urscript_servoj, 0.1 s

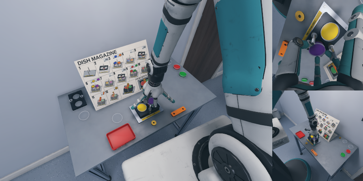R joints 6 37 128 0 14 7, 443 -38 76, 0 0 -100, 97 -22 0, 49, tips 0 -31 147, 112 -36 130, 20 25 147, -21 27 148, -112 -37 130. Torso joints 805. Base. Camera 96 205 687, 57 -25 -78, -40 -92 0
servoj([0.0997, 0.6493, 2.2384, -0.0037, 0.2527, 0.1285])
rq_move(176)
set_thumb([0.000, -0.031, 0.147])
set_index([0.112, -0.036, 0.130])
set_middle([0.020, 0.025, 0.147])
set_ring([-0.021, 0.027, 0.148])
set_little([-0.112, -0.037, 0.130])
set_torso([0.805])
set_base([0.000, 0.000, 0.0000])

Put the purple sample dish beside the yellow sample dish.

servoj([0.0978, 0.6728, 2.2285, -0.0042, 0.2394, 0.1308])
rq_move(200)
set_thumb([0.000, -0.023, 0.144])
set_index([0.113, -0.037, 0.129])
set_middle([0.018, 0.024, 0.147])
set_ring([-0.017, 0.018, 0.144])
set_little([-0.113, -0.037, 0.129])
